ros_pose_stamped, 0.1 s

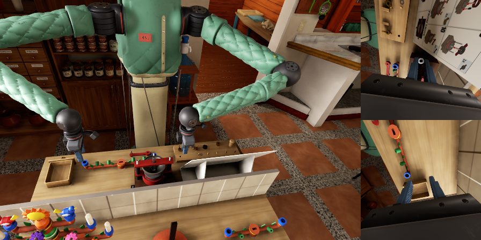R 561 -374 211, 0 0 -100, 100 0 0, 43. L 598 98 214, 0 0 -100, 100 0 0, 14. Base. Camera 1236 -127 975, -73 21 -65, 21 97 9
right_pose: {position: {x: 0.5606, y: -0.3740, z: 0.2112}, orientation: {x: -0.709, y: -0.706, z: 0.000, w: 0.002}}
right_gripper: {position: 0.0429}
left_pose: {position: {x: 0.5979, y: 0.0975, z: 0.2136}, orientation: {x: 0.709, y: 0.706, z: 0.002, w: 0.000}}
left_gripper: {position: 0.0143}
base: {forward: 0.0000, left: 0.0000, turn_left: 0.000}

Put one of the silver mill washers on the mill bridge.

right_pose: {position: {x: 0.5606, y: -0.3740, z: 0.2113}, orientation: {x: -0.709, y: -0.706, z: 0.000, w: 0.001}}
left_pose: {position: {x: 0.6185, y: 0.0457, z: 0.2338}, orientation: {x: 0.709, y: 0.706, z: 0.002, w: 0.002}}
left_gripper: {position: 0.0091}
